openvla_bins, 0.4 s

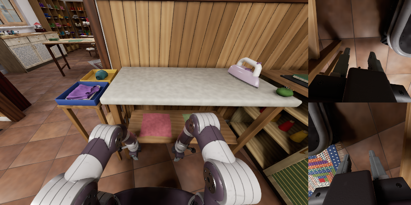R 158 395 756, -8 76 64, 0 -64 76, 44. L -127 386 756, 6 75 66, -1 66 -75, 44. Base. Camera 1217, 1 -78 -62

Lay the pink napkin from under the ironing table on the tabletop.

128 145 141 128 128 128 119 128 145 141 128 128 128 120 128 128 128
